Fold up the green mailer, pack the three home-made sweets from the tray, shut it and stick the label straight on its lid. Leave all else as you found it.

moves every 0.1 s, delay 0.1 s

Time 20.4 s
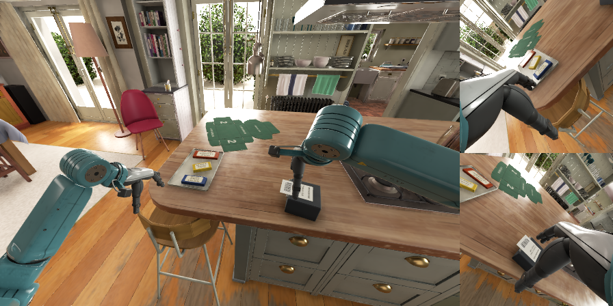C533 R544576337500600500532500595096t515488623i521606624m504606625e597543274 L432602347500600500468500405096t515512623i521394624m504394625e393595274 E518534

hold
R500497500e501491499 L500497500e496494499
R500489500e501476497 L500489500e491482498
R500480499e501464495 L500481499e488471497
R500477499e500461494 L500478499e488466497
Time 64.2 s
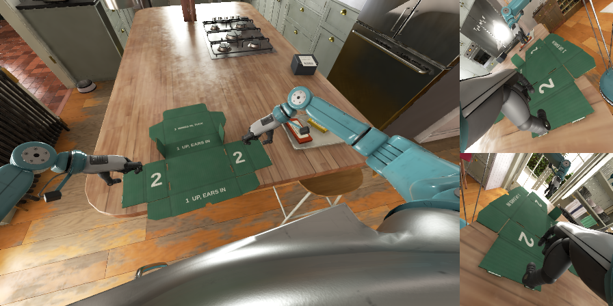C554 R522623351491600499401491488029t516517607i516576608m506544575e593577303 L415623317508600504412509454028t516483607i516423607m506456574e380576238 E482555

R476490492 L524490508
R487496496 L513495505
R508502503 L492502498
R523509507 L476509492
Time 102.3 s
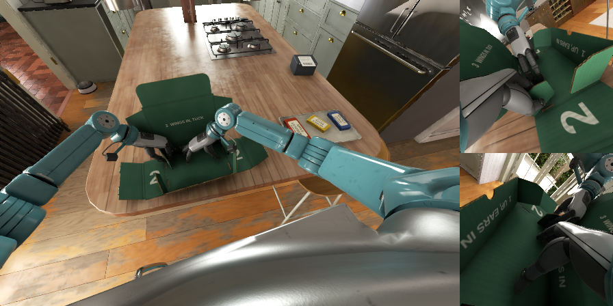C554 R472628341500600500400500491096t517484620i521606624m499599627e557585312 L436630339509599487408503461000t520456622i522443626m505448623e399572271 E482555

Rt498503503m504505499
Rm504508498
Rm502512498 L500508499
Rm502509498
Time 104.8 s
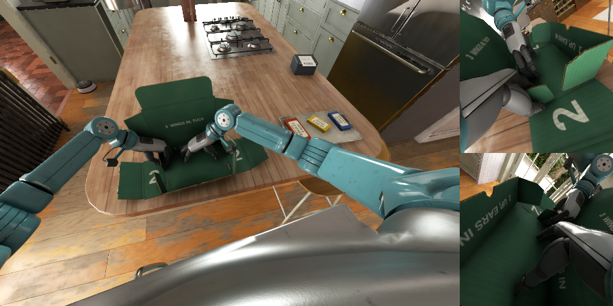C554 R471633341497600501401497490096t515488623i521606624m504605625e556586310 L435632336505599490409501458000t515461624i521447625m505446624e396574266 E482555

Rm500497501
hold
Rt501504501
Rm500498501 L497520493495501500500t501495499i499504499m500502500
L497521493491501498500t501493498i499505498
Rt501504501 L498521493491500498500
Rm500498501 L498521492493500499500t502492498m500502500
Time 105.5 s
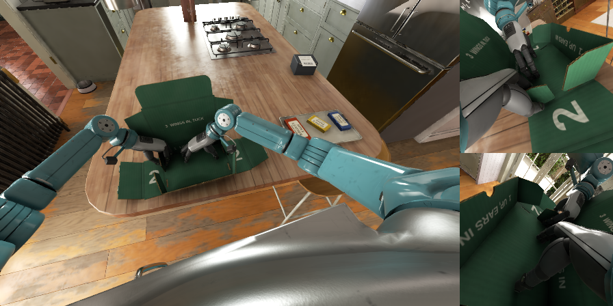C554 R471633342497600501401497490096t515489623i521606624m504605625e556586310 L435632336507599485409500458000t514461624i521448625m504446624e398574268 E482555

Rt501504501
hold
Rt501504500m500499500
hold
R499497501t501504500
R499483501t500503501m500499500
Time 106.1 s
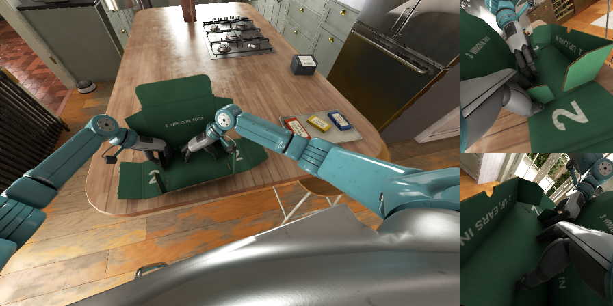C554 R471633341497600501401498490096t516491623i521606624m504605625e556586310 L435632336507599485409500458000t513460624i520448625m504446624e398574268 E482555

R502468501498503500500t500499501m500501500
R510457500495510502500t499496501
R519454499493515503500
R528457500492518503500t499497499
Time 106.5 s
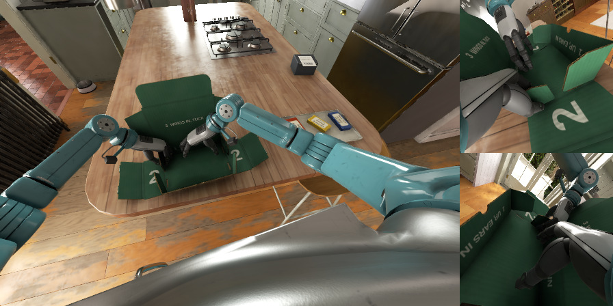C554 R474618341496600497400496499096t516490624i521606624m504606626e563583312 L435632336507599485409500458000t513460624i520448625m504446624e398574268 E482555

R537467502491518503500m500501500
R546482505491518503500
R551494508491518503500
R553499509492518503500
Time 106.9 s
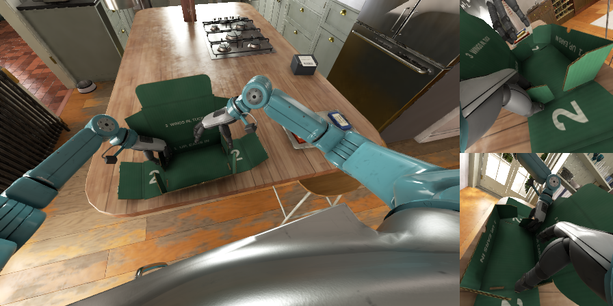C554 R488607341490599489403493523096t515488623i521606624m504606626e576582310 L435632336507599485409500458000t513460624i520448625m504446624e398574268 E482555

R553500509492517503500
R554501509492517503500
R554501509491518503500
R554501509491518503500
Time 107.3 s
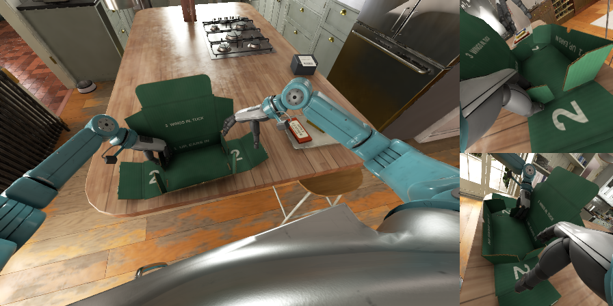C554 R510606343481596482412492548096t515488623i521606624m504606626e595579300 L435632336507599485409500458000t513460624i520448625m504446624e398574268 E482555

R553503509492518503500
R552508509492518503500
R545518508492518503500
R532534506492518503500
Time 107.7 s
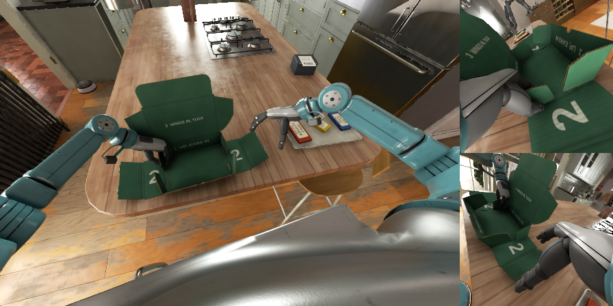C554 R535608346469592476431495572096t515488623i521606624m504606626e614569286 L435632336507599485409500458000t513460624i520448625m504446624e398574268 E482555

R518547503492518503500
R508554502492518503500
R502545501493514502500
R499525500496507501500
